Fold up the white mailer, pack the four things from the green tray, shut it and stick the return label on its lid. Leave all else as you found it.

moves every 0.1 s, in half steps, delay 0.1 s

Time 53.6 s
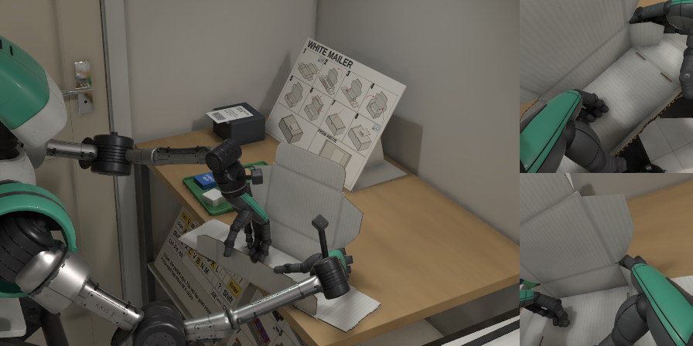C529 R527745588440551562578519560096t515463606i521630606m504631608r488631605l469625583e459739523 L496746600479586453424456453078t515501624i521407626m505407625r488410622l473407608e417719656

R496504499i500500501 L491516497494496503500m500495499r498490500
Lm500499500r497490500
Rr499500499 L494518499m500501501r497491500
Ri500497502 Lt500499501m499502501r497491500
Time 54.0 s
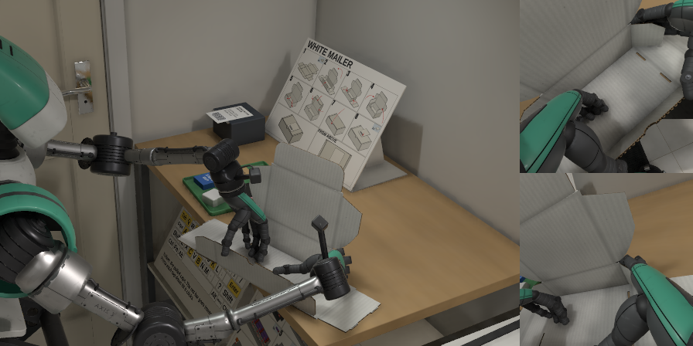C529 R527745588439550561577519561096t515463606i521632606m504631608r487631605l469625583e459739523 L495746599480586453424456452082t515502624i521407626m505404625r488407622l473408608e417719657

Lm499502500r497491499
Lt499498501r497491499
Ri501497502r501500500 Lm500501500
R496504501502498500500 L498518502497498505500t500496501i500501500r498500500l499500500
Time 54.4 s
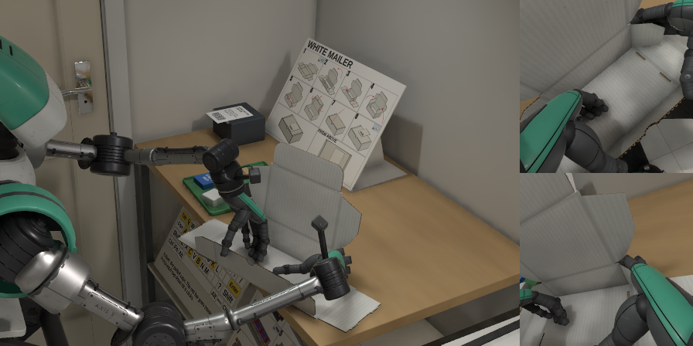C529 R527745588439550561577519561096t515463606i521631606m504631608r487631604l469625583e459739523 L495746599480586453424456452081t515503624i521407626m504406625r488406622l473408608e417719657

R494504499502498498500i501497502 L499518504t500491501i500503500m500502500r499504500l500501501
R494508499503500495500r500499501 Lt500485501i500506500m500503500r499504500
R496510499505500493500 L496516503t500483501i500506501m500503500
R496512501507498491500i500498502 Lt500489501i500502501m500501501
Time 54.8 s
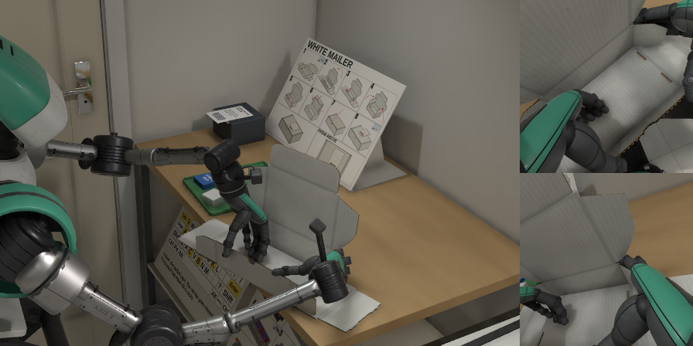C529 R526746587441551563578515561096t518463606i521629607m504631608r487630604l469625583e458741522 L495746599480585452424455452072t516498625i521412626m504409625r488411621l473410609e417719657

R496514501507498491500t496501500 Lt500493500i500501500m500501500r499503501l500502500
R496518501507500491500 Lt499496500i500499499
R496520503509500490500t492501501r500501500 Lt499497500i500498499m500499500
R496520503t491502502 Lt499498500
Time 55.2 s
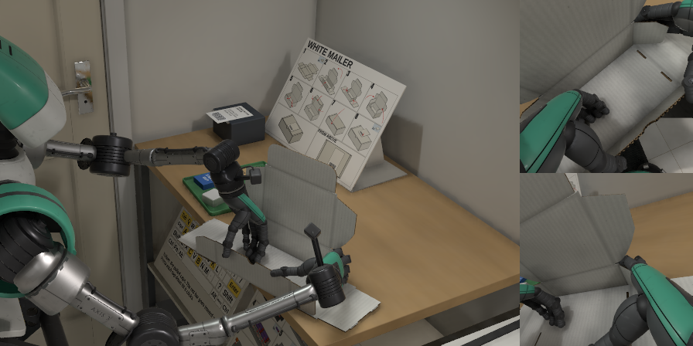C529 R526746587443551564578509562096t523462605i521629608m504631608r487630605l469625583e457742522 L495746599480585452425455452071t516498624i521413626m504411625r488414621l473412609e417719657

Rt487503502i501499501 Lt499498500i500498500
R497520505503500495500t484503502r501500500 Lt499498500i500498500
Rt483503502i501500501 Lt499498500
Rt482503501 L498510502m500497501
Rt480503501i501499500 L494492501498500500500t499499501i500498501m500496501r499496500l500498500
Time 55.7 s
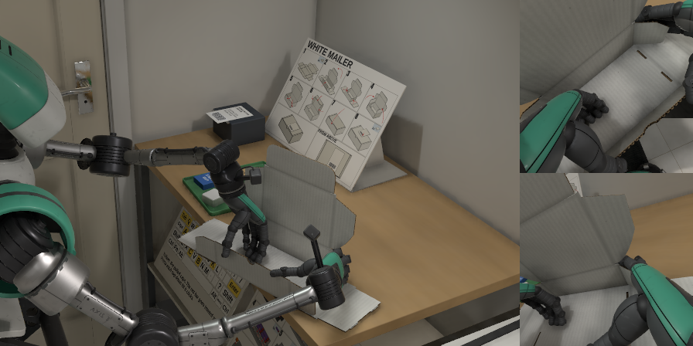C529 R526746587443551564578508562096t524462605i521630608m504631608r488631604l469625583e456742522 L495747599480585452425455452075t516500624i521409625m504410625r488414622l473412609e417719657

Rt479504501 L490468500497498496500t499499500i500498500r499495500l500496499
Rt481504502i501499500r499500500 L484432503501496484500t499505500i500493500m500493500r500488500l500493498
Rt480504502 L473412509505496471500t500504500i500495500m500496500r500492500l500494498e484476539
Rr499499500 L457428536506492463500t500508500i500492500m500492500r500490500l499491496
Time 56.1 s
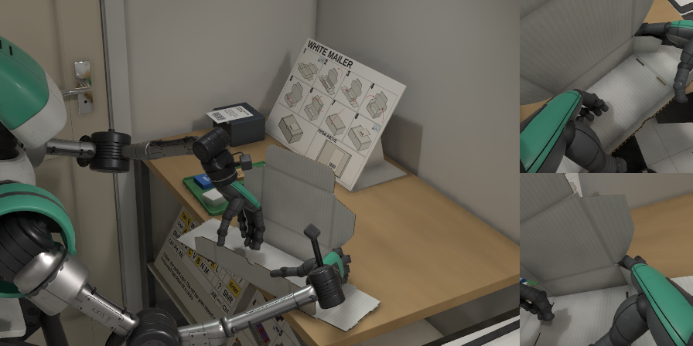C529 R526746587443551564578509562096t522462605i521629607m504631608r488631604l469625583e456742522 L492736600488587453422463450083t515502624i521404626m504404626r487405622l473406607e416718659

L444458564501486459500t500510498i500490498m500489499r500490499l499490495
R497522505i500501500 L435488582496482462500t500514495i500487495m500485496r500485496l500490494
Rt480504502 L436506588488480467500t500515493i500483491m500485493r501488495l501488492
L455532583479474471500t498517490i500484489m500484490r500482489l500486489
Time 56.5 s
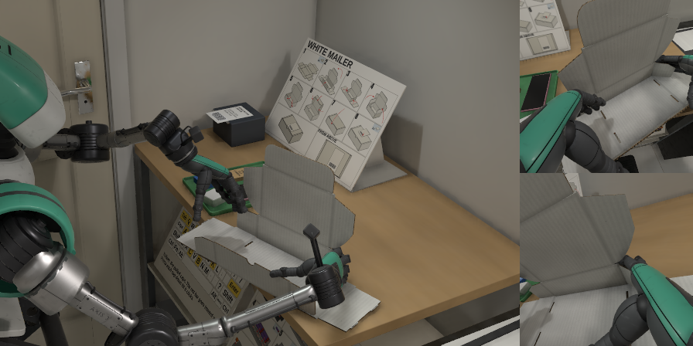C529 R526746587443551564578509562096t522463606i521630607m504631608r487630604l469625583e456742522 L480727613520586453421486441096t515515622i521392623m504390623r487390619l472395602e401721675

L478554573471468470500t498518487i500482486m500482486r500482487l498484486e373538544
Rr501501500 L502560546470470477500t501512490i500487488r500487490e410532519
Rt480504501i500499500 L518554521475478486500t502507493r500493494
L519534507485488494500r500497497l499496495
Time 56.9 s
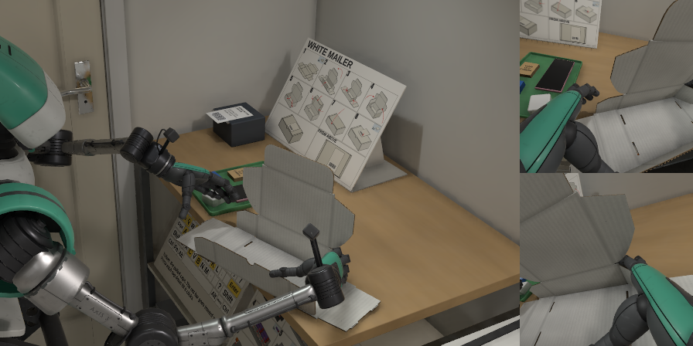C529 R526745587443551564578509562096t521463606i521630607m504631608r488631604l469625583e456742522 L478737626548568444433486427096t515535608i521371608m504370608r487371606l470378587e374730684

Rt480505501i500499500 L511516502l499497496
Rt480505502
hold
Rr499499501
hold
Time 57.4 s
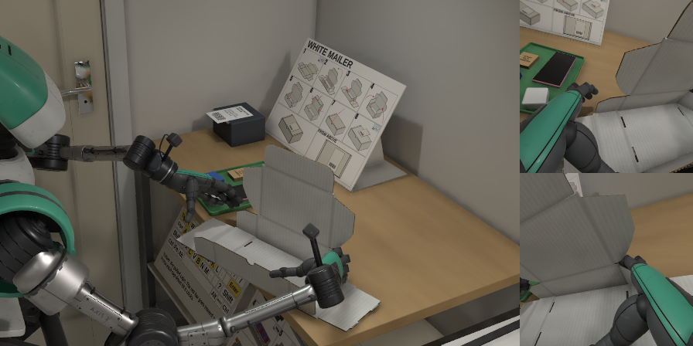C529 R526745587443551564578509562096t521463605i521630607m504631608r488631605l469625583e456742522 L479739626549566443434485426096t516536606i521370607m504370608r487369604l470377585e374731683

L502504500
Rt480506503i501499501 L502504498
hold
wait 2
Rr500500499 L517512481494494501500
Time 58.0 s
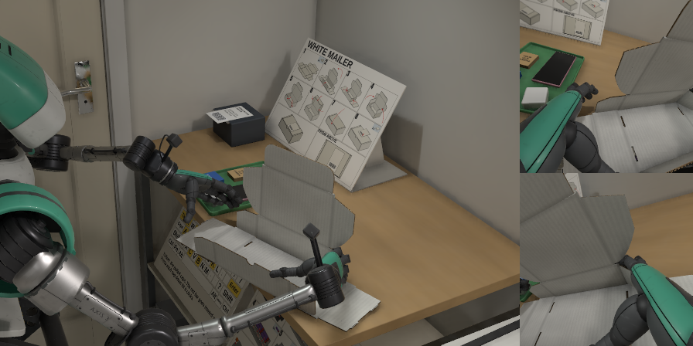C529 R526745587443551564578509562096t521463606i521630607m504631608r487631605l469625583e456742522 L479739626549566443434485426096t516536606i521370607m504370608r487369604l470377585e374731683

L532522462490490504500
Ri500500501r501500499 L527526453496494503500
L510528454506498501500
Rt480506503 L493536473524504496500
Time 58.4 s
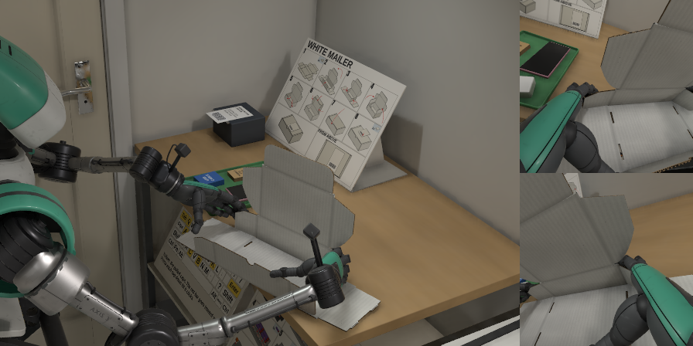C529 R526745587443551564578509562096t521463606i521630607m504631608r488631604l469625583e456742522 L484743617551566444438483424096t516536606i521369607m504370608r487369604l470377585e382737676

Ri500499500 L486540490535508490500t499497503i500502501m500503503r500503503l501503504
L490528502525508494500t499492507i500502501m500508507r500508507l502508509
L497510507510504500500t500496504m500512510r500511510l502512511e500490510
Ri500501499 L502500510t500502497m500512509r500512509l501512510e504488510
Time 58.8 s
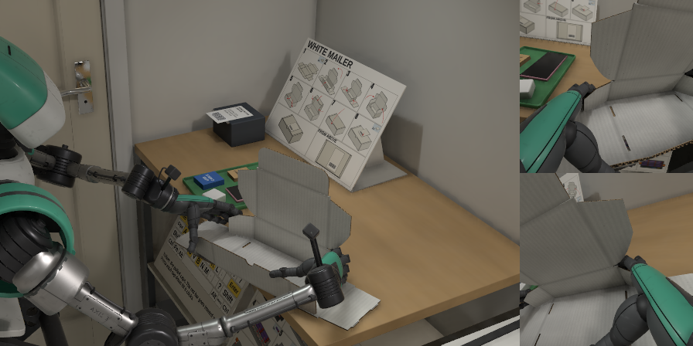C529 R526745587443551564578509562096t521463606i521629608m504631608r488631604l469625583e456742522 L481748616551572454434499425096t515532611i521370607m504376614r487376611l472386595e381737677

L502498510503500504500t500498501i499503502m500500499r500501501l499496496e503490506
L500498510t500494503m500496495e503492504
L502496510502500502500t500490507i500504503m500495496r500497498l499491492e503492506
Rr499500501 L502496510503500504500t500494504m500500499
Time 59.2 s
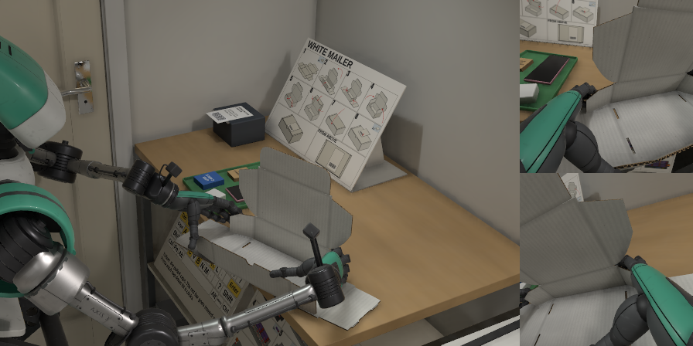C529 R526745587443551564578509562096t521463606i521630607m504631608r488631604l469625583e456742522 L481747618550574455434499425096t516530611i521373609m504376613r487378612l472386595e381735678

L502496510t500499501i500501501m500502501
Rt480507503 Li500501501m500503502r500501500l500498498
L505504503500500502500
L506504501t500499501
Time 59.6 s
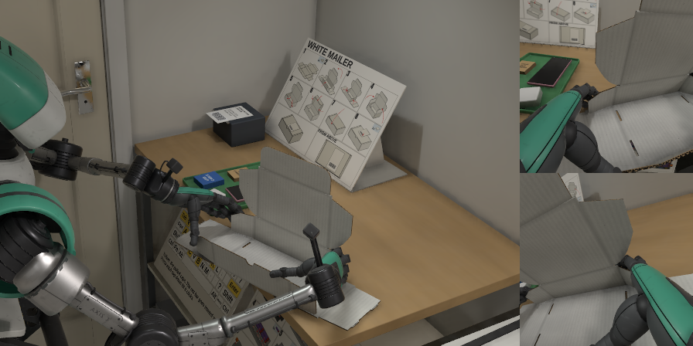C529 R526745587443551564578509562096t520463606i521630607m504631608r487631605l469625583e456742522 L481746620549575456434499425096t515528613i521375610m504378614r487379613l472385594e381734679

L508504501502500502500t500499501m500501501r500501501l499498499
Li500501501
L506504499t500499501m500501501
Ri501500501 L508504499500500502500i500501501m500502501r500501501
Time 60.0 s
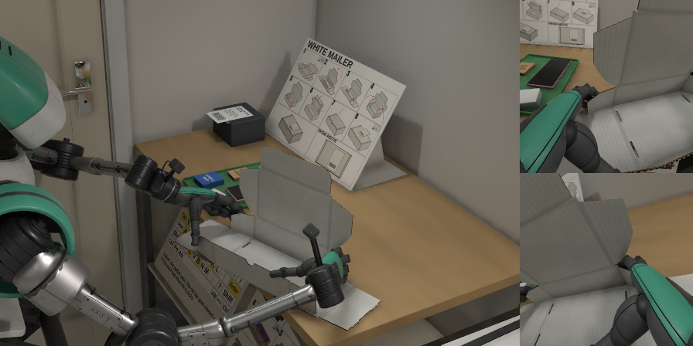C529 R526745587443551564578509562096t520463606i521630607m504631608r487631605l469625583e456742522 L482745620548576457434499425096t515527614i521376611m504378615r487380614l472384593e382734679

Rt480507504 Lt500498501i500502501r500501501l500501501
L506504501500500502500t500497501i500502501m500502501r500502501l500502502
L506504501t500496502i500503502m500503502r500502502
Ri501499500r501500500 L506504501502500502500t500495503i500503503m500503502r500502502l500502502
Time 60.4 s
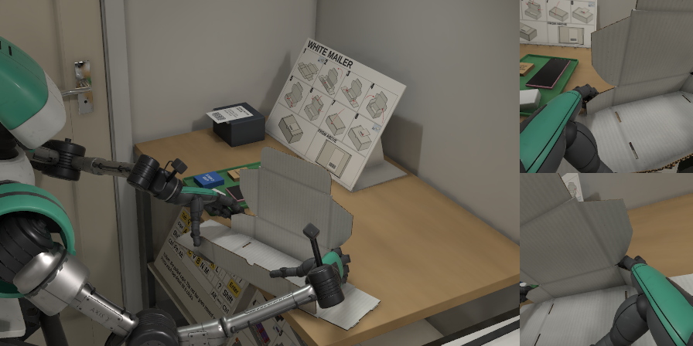C529 R526745587443551564578509562096t520463606i521630607m504631608r487631605l469625583e456742522 L482746620547577457434499425096t515525615i521378612m504380617r488382615l471385594e383734678

L508504499t501494503i500504503m500503502r500502501l500502502
Ri501499500 L517504491502500502500t501493503i500504502m500503501r500502501
L523506482503498504500t502495502i500503502m500503502r500502501l500502501
L527506477503500506500t501500500r500502501l500502501
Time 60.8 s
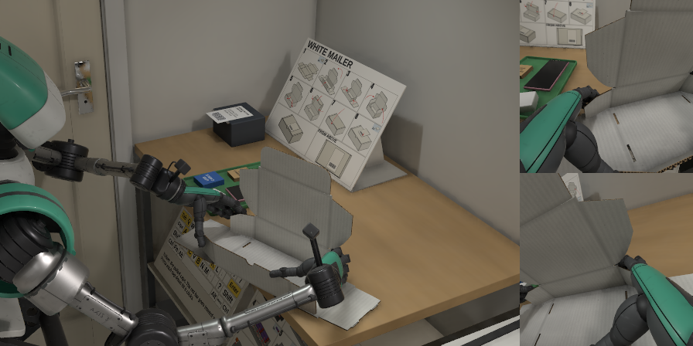C529 R526745587443551564578509562096t520463606i521629607m504631608r488631605l469625583e456742522 L485745618547578459434499425096t514519618i520381615m504384619r488384617l472388597e387734676

Rr499501499 L529506477503500504500t501501500r500502501
L528506475503500504500t501500500i501504502m500502501r500502501l500501501
Rt480507503l501499501 L528506473503500504500t502497501r500502501
Rr500499500 L530506473503502504500t505497502i502505503l500501501
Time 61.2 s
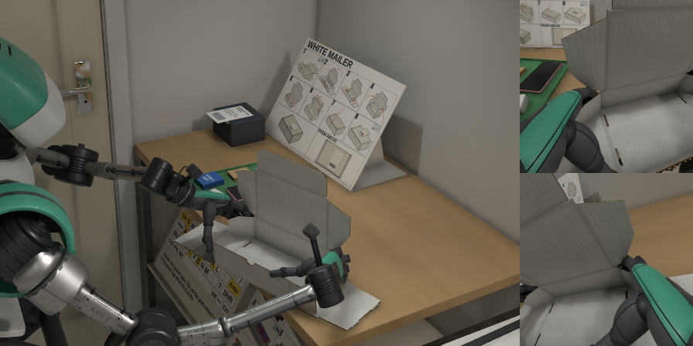C529 R526745586443551564578509562096t520463606i521630607m504631608r487632604l469625584e456742522 L490746615545580461435499424096t510520617i519379614m503383619r488387618l472389598e394735671

Rr500499501l501499501 L528502471503502504500t508497502i502507504m501504502e533488480
L508482485t507494503
L486460502500504502500
Ri502499501 L467456520503510506500t506492503m502505501
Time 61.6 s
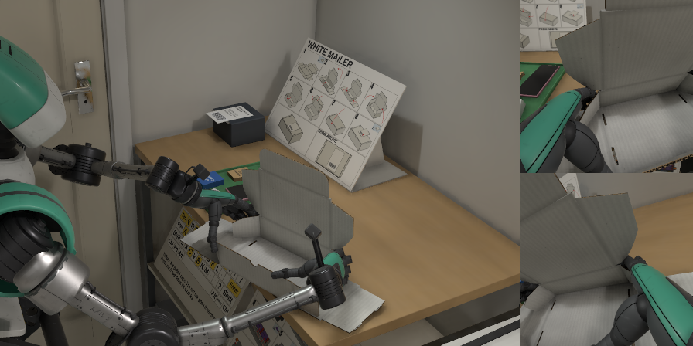C529 R527745586443551564578509562096t519463606i522629607m504631608r487631604l470624584e457741522 L490741613543582462435499424096t511519618i518379615m503384620r488387618l472390598e397732671

R493526509 L455464534508514511500t501490504i502508504m501507502r500502501l500502501
Ri499500500 L447480535517522517500t501495502m500504501
L444494532526528522500m500502501
Ri499501500 L446502527530528523500t502498501i500502501m500501501r500501501l500501501e489462532
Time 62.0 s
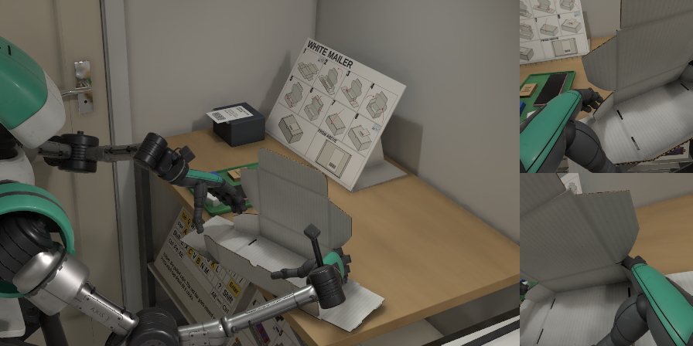C529 R526745586443551564578509563096t519463606i521629607m504631608r487631604l470624584e457741521 L480736619531589466426500433096t514511621i520387619m504389622r488389619l472392599e393728676

L464504516521518517500t501496501i500503502m500502501r500502501
Lt500506499i501498500m500500501r500502501l500504503
Rt482508504 Lt500502501i501503503m500505503r500507502l501507505
R502504502500500500500 L502504502t500496502i500508505m500509503r500511502l501509505
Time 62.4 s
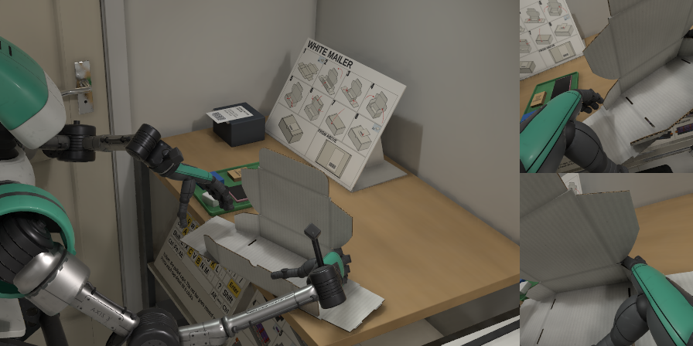C529 R526745586442551564577509563096t519463606i520631607m504631608r487631605l470624584e457742522 L473736622519595475419501441096t515513622i521387620m504391623r488392620l472396602e392723681

Ri501499500 Li500511506m500511502r500510501
Lt500493501i500513503m500511500r500511500l500504502
Li500511501m500512500r500512500
Rt490507504 Lt500496500i500511500m500512500r500512500
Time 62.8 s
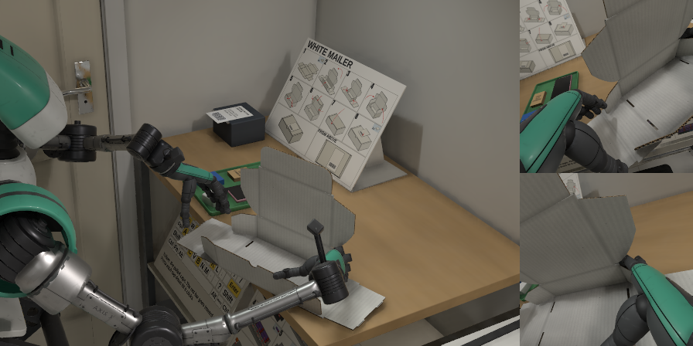C529 R526744586441551563577512563096t512464606i521630607m504631608r487631605l470624584e458740522 L474737623519595474419500441086t515505624i521402626m504404625r488406621l472402606e391723681

Lt500492500i500510499m500512500r500512500
R497520505507500493500t491506504 L494506503507504503500t500487500i500511500m500510500r500505500l500504502
R493530507510502488500t492506504 L485508507513510508500t500487500i500511500m500505500r500505500l500507503
R493532507511502490500 L477508508518516513500t500489500i500506500m500503500l500507503
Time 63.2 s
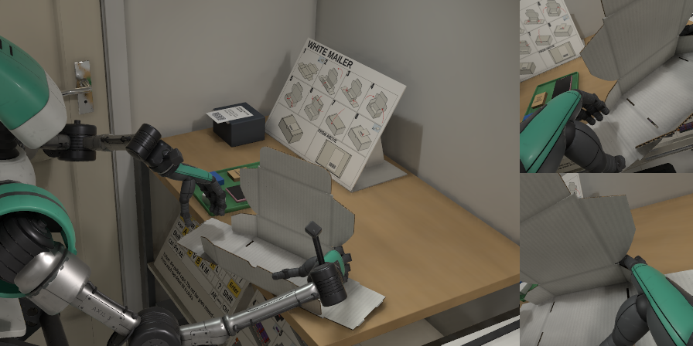C529 R526745586443552564578507563096t517463606i521630606m504631608r487631605l470624584e457742521 L472737623516596479417501444059t515492624i521417625m504419625r488418622l472406608e392722681

R493530509i500499501 L475506508521516515500t500495500i500504500l500510502
R496526513505502495500 L481506509514512510500t500493500i500504500m500503500l500509501
R496526513t483508504 L493506505505506505500t501479497i500512499m500507499
Rt482508504 Lt500496500i500502500m500502500l500500499
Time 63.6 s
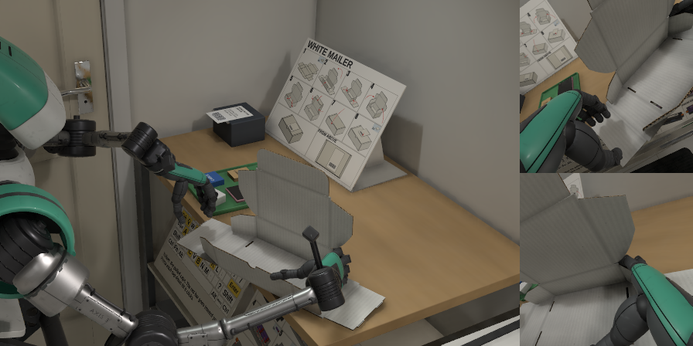C529 R526745586443551565578507563096t520463606i521630607m504631608r487631605l470624584e456742521 L467738624508599488413501451047t515484624i521422625m504421625r488420622l472417610e392720682

Rt481508504 Lt500506500i500496500m500498500l500500499
hold
Ri500498502
Rm500499501 L503506504497496496500t500504500i500497500m500497500r500498500l500498500
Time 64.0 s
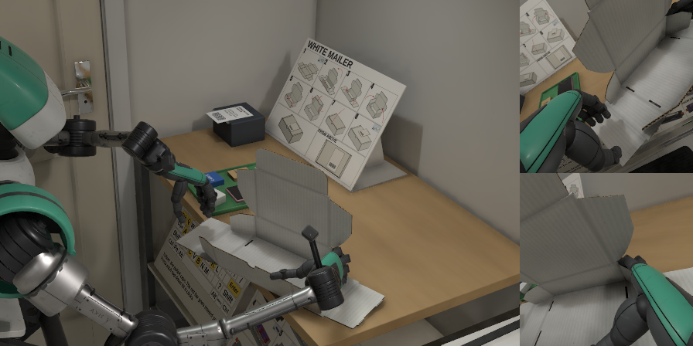C529 R526745586443551565578507563096t519463605i521631606m504631608r487631605l470624584e456742521 L467738624507599488413500451048t515484624i521421625m504421625r488420622l472418609e392720682

R500524510t482509505 L505510505488486490500t500509500i500492500m500492500r500492500l500492500
R500524512r501500499 L505512507479478483500t500513500i500487500m500487500r500487500l500489499
R500522512i500497501m500498500 L506514509477474482500t500517500i500484500m500484500r500485500l500487496
R502522512m500499500r500501500 L508516509479474481500t500517500i500483500m500483500r500483500l500488494
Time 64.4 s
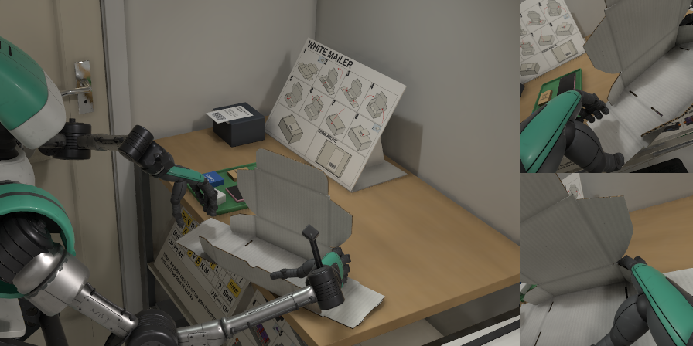C529 R526745586444551565578507562096t519463605i521629607m504630609r488631604l470624584e456742522 L468739625520595477421502439075t515498624i521408625m504408625r488407622l472406607e387724683

Rr499500500 L507516507479474481500t500517497i500484497m500483498r500485498l501490495
R502524512m500501500 L507516507476474480500t500517494i500484494m500483495r500484495l500486492
Ri500500501 L507516507476474480500t500515492i500485491m500483491r500487494l499484489e470516503
R502524510 L505514507481478485500t501503499i500499500m500500501r500498500l499496498e478512502
